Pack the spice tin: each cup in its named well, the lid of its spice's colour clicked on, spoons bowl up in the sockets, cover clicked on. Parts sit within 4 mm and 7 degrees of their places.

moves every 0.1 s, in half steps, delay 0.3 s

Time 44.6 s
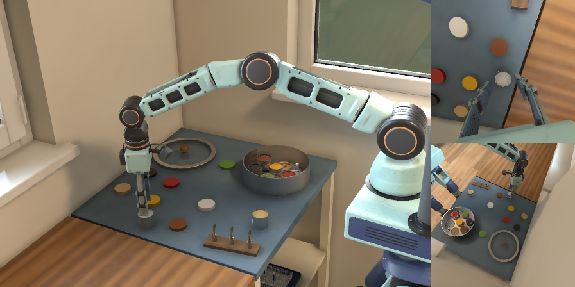C528 R439727588499600500501500400062e522629578

R498540500
R500528500
R500518500
R500510500
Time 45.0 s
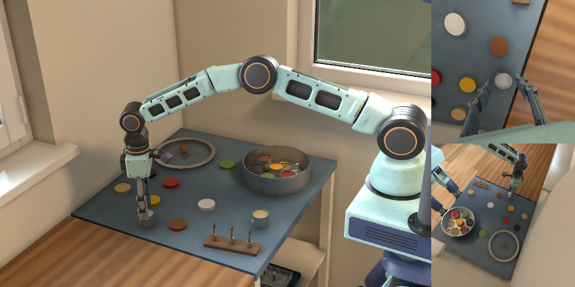C528 R438733588499600500501500400062e521632578

hold
hold
R502500500500500500478
hold
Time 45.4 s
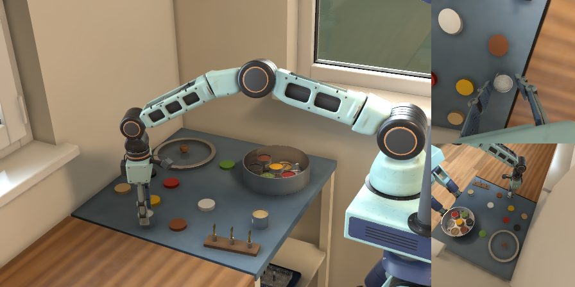C528 R438736588499600500501500400062e520634578

hold
hold
hold
hold
R508486504500500500493
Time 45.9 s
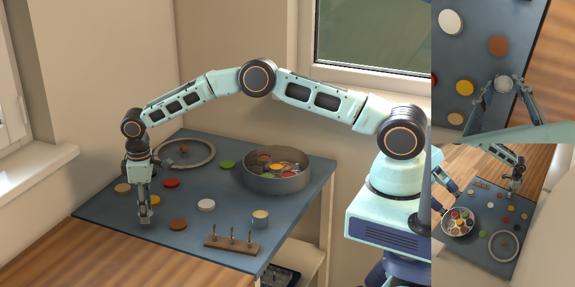C528 R439736588499600500501500400045e521633578

R522460513500500500504e522458519
R547448523
R573456536
R589470544498500498500
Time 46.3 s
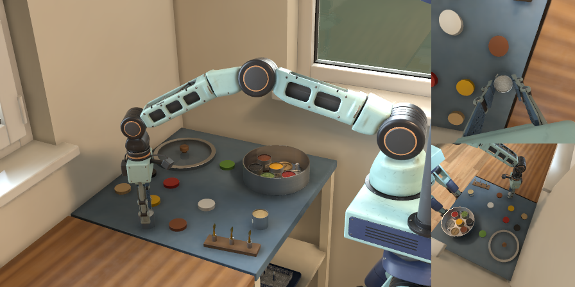C528 R440734588499600500501500400045e523629580

R595478549
R595482547
R597484547
R595484547
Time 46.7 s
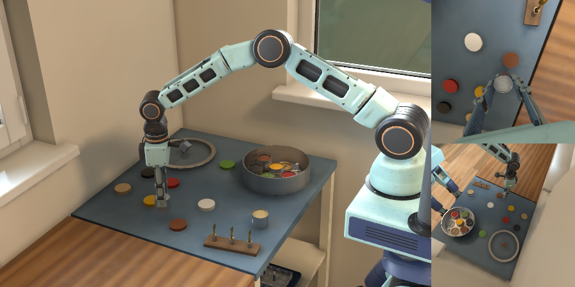C528 R456725597499600500501500400045e535612587

R595484549
R595484549
R597484549
R595484547
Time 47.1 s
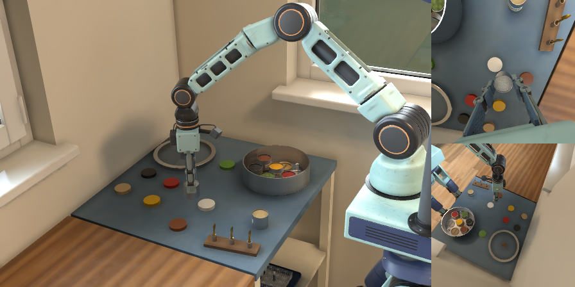C528 R476722607499600500501500400045e549600592

R593484547
R595484549
R595484549
R595484547
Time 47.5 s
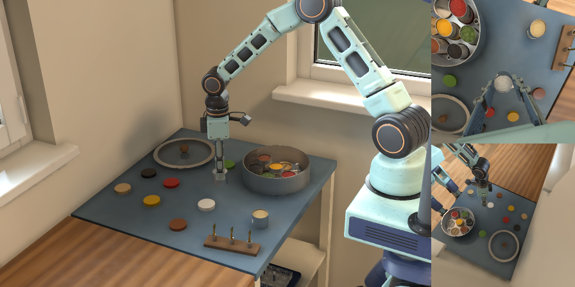C528 R497718618499600500501500400045e563591594

R597484549
R597484549
R595486549
R595488549
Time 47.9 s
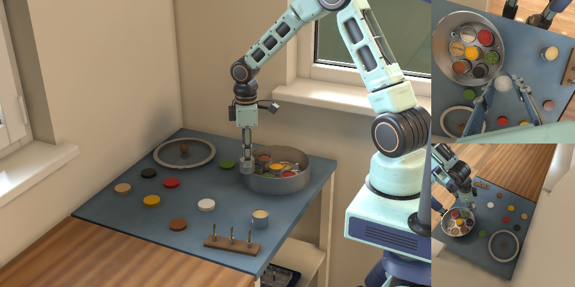C528 R518715629499600500501500400045e576585594

R597492549
R589512544
R573544536e529516533
R549564525e515526544
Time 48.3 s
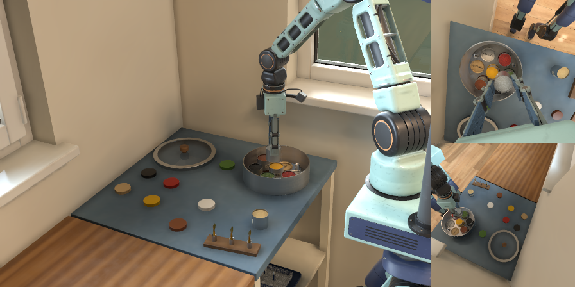C528 R539712640499600500501500400045e587582594

R526568513e497528542
R508556504502500500500
R500540500
R500520500
